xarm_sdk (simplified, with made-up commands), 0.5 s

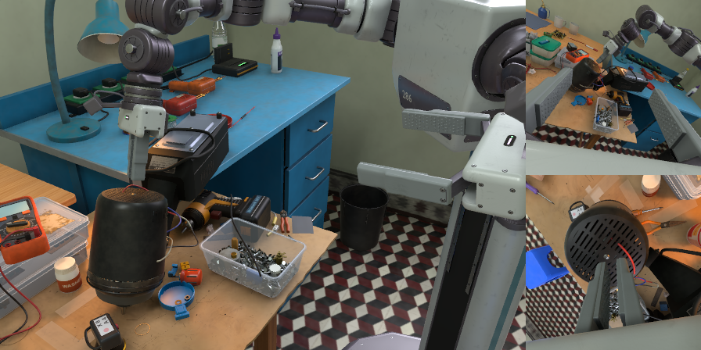R 666 -20 235, 21 28 -94, 36 -91 -19, 11. L 362 313 426, 62 -77 -13, -75 -63 20, 104. Camera 601 714 639, -20 -85 -49, -97 23 -1
right.set_servo_cartesian([666.2, -20.0, 234.9, -168.4, -17.3, 18.2])
right.set_gripper_position(90)
left.set_servo_cartesian([361.6, 313.5, 425.8, 122.7, -76.2, 6.7])
left.set_gripper_position(850)

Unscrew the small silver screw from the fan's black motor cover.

right.set_servo_cartesian([667.3, -18.4, 231.7, -159.4, 1.9, -42.3])
left.set_servo_cartesian([361.7, 313.4, 425.9, 122.9, -76.3, 6.5])
